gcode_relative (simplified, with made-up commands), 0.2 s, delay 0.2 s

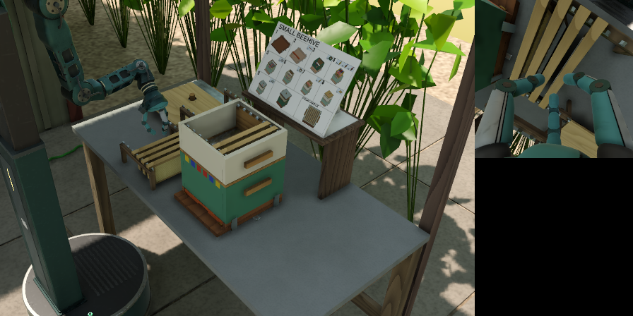R 384 -95 161, 0 -24 -97, 2 97 -24, 36, tips 0 -26 152, 23 13 153, -23 13 153. Base. Camera -522 -1620 1360, 52 61 -61, 77 -64 1

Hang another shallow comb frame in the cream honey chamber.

G91 G1 X-1.0 Y3.5 Z-4.5
